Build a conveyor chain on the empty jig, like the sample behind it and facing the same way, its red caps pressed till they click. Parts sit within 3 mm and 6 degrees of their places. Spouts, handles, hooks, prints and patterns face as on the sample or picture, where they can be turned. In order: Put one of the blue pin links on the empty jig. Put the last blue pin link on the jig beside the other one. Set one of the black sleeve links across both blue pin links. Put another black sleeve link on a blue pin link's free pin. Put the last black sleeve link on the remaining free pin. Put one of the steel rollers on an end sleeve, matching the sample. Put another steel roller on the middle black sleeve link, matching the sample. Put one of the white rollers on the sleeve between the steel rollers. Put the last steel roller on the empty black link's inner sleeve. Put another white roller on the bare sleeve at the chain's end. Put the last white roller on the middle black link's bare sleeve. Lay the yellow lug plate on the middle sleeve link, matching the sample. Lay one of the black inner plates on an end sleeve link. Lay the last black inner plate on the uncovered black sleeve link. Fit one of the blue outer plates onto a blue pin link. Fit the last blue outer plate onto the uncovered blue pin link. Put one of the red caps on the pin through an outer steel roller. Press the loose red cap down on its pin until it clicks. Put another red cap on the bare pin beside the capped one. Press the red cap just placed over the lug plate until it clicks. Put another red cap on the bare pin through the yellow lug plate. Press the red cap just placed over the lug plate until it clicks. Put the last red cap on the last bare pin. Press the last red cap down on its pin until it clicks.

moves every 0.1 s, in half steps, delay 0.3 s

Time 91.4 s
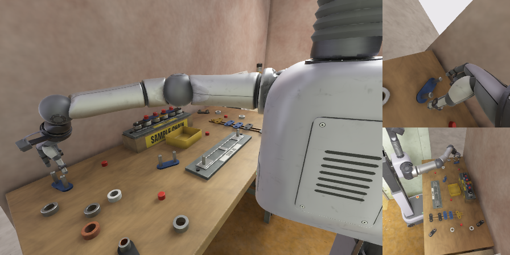C522 R398569355500600500410500543050t513496605i512582605m505537562r491534556e491521370

R500524500
hold
R501508499t500504500i501496500
R501502499t500505500
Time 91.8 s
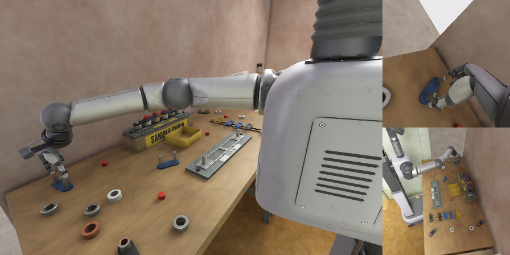C522 R398573355500600500410500543050t513496605i512582605m505537562r491534556e491524369

R501500499i500496500
Rt500504500i500496500
Rt500504500i500495500
Rt500504500
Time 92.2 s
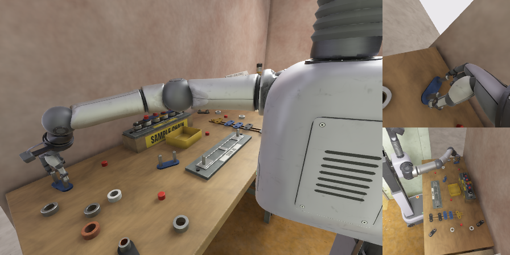C522 R398575355500600500410500543045t513500605i513578605m505537562r491534556e491524369

Rt500499500i499500500
Rt500504500i500495500m500500499
Rt500510500i501490500m500500497r500500497
Rt500514500i501487500
Rm500500497
R500498500t500514500i500486500m500500497r500500498
R500492500r500500498
